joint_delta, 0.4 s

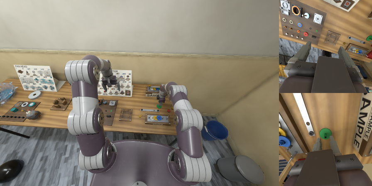R joints -4 63 21 55 0 41 -88, 571 -154 65, 0 0 -100, 100 4 0, 30. L joints 10 31 6 88 0 56 0, 502 268 306, 0 0 -100, 18 -98 0, 94. Torso joints 790. Base. Camera 20 8 861, 64 6 -77, 9 -100 0

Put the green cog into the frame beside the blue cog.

R499555495465500485501500 L500500500500500500500500 B500500500
